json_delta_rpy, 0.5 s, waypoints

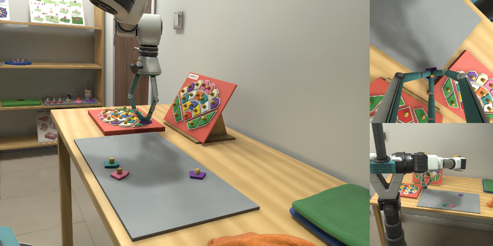R 514 -236 850, 0 1 -100, 9 100 1, 8, tips 0 -8 199, 9 6 199, -10 6 199. Base. Camera -68 -1098 1125, 63 73 -26, 76 -64 6

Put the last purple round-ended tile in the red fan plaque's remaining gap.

{"arm": {"position": {"x": 14.7, "y": 125.4, "z": 15.4}, "rotation": {"roll": -0.4, "pitch": -0.1, "yaw": 35.9}, "grip": 0.00, "thumb": {"thumb_x": 0.0, "thumb_y": 9.0, "thumb_z": -3.0}, "index": {"index_x": -13.4, "index_y": -8.7, "index_z": -5.5}, "middle": {"middle_x": 13.5, "middle_y": -7.6, "middle_z": -5.5}}, "base": {"forward": 0.1, "left": 0.1, "turn_left": 0.0}}
